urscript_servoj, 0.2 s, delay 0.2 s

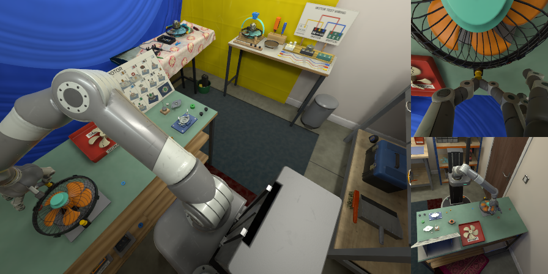R joints -2 46 48 90 -80 59 -33, 665 346 133, 40 2 -92, -5 100 0, 0, tips 0 -11 175, 30 99 174, 0 6 177, -30 100 174. Torso joints 718. Base. Camera -14 99 778, 37 -46 -81, -78 -63 0
servoj([-0.0373, 0.8113, 0.8372, 1.5768, -1.3936, 1.0303, -0.5838])
rq_move(255)
set_thumb([0.000, -0.011, 0.175])
set_index([0.030, 0.099, 0.174])
set_middle([0.000, 0.006, 0.177])
set_ring([-0.030, 0.100, 0.174])
set_torso([0.718])
set_base([0.000, 0.000, 0.0000])

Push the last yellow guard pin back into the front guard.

servoj([-0.0355, 0.8149, 0.8377, 1.5751, -1.3864, 1.0332, -0.5917])
rq_move(229)
set_thumb([0.000, -0.025, 0.175])
set_index([0.030, 0.118, 0.162])
set_middle([0.000, 0.023, 0.178])
set_ring([-0.030, 0.115, 0.164])
set_base([0.000, 0.000, 0.0001])
